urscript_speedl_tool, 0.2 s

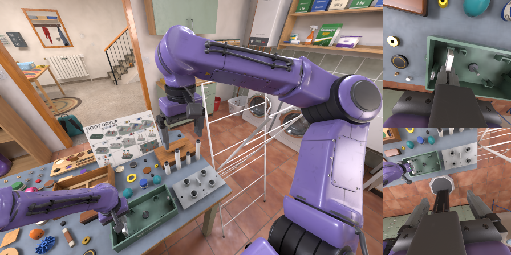R -25 249 291, 0 100 0, 86 0 51, 94. L -301 667 226, 0 100 0, 86 0 52, 9. Base. Camera 743, 0 59 80, 100 0 0

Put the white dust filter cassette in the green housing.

speedl(in_tool([0.000, 0.000, 0.000, 0.00, 0.00, 0.00]), a=5) # right
rq_move(0) # right
speedl(in_tool([-0.003, -0.001, 0.024, 0.00, 0.00, 0.00]), a=5) # left
rq_move(255) # left
set_base([0.000, 0.000, 0.00])
